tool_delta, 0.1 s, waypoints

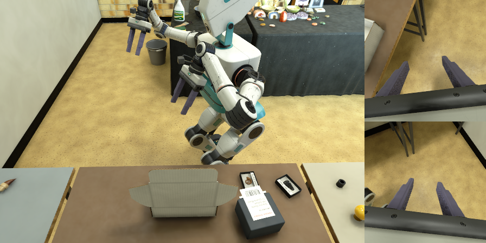R -279 599 1204, -31 85 -43, -81 0 58, 58. L -24 655 799, -42 88 -23, -48 0 88, 84. Base. Camera 827, -1 68 73, 100 1 0

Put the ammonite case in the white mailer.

R500500501501500500500 L500499501500500500500 B580500500
